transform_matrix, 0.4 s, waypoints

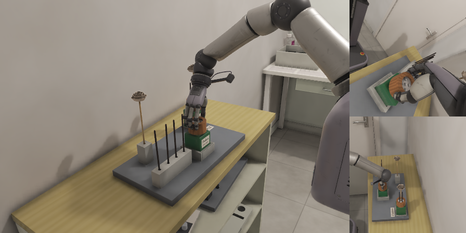R 503 -131 135, 0 0 -100, -20 98 0, 50, tips 13 8 104, 18 70 105, 3 72 105, -11 67 102. Base. Camera 40 543 548, 58 -69 -43, -78 -62 -5
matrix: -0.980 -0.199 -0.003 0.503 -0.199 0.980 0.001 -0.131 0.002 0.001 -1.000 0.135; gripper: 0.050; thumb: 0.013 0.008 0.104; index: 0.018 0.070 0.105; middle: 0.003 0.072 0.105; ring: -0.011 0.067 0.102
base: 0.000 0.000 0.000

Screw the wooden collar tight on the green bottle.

matrix: -0.881 0.473 -0.003 0.504 0.473 0.881 0.004 -0.128 0.005 0.002 -1.000 0.135; gripper: 0.035; thumb: 0.016 0.041 0.096; index: 0.017 0.050 0.102; middle: 0.003 0.059 0.103; ring: -0.010 0.063 0.101
